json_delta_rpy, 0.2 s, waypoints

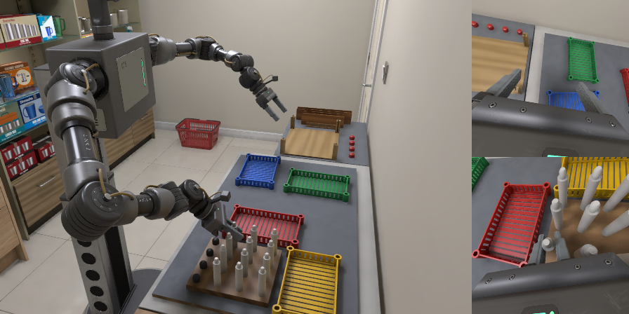R 513 -249 81, 69 16 -70, 22 -97 0, 18. L 614 400 244, 68 -18 -71, -26 -97 0, 110. Base. Camera 636 -1120 781, -13 89 -45, 99 14 -1

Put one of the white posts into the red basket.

{"right": {"position": {"x": 0.1, "y": 0.0, "z": 3.9}, "grip": 0.00}, "left": {"position": {"x": 0.0, "y": -0.1, "z": 0.1}}}
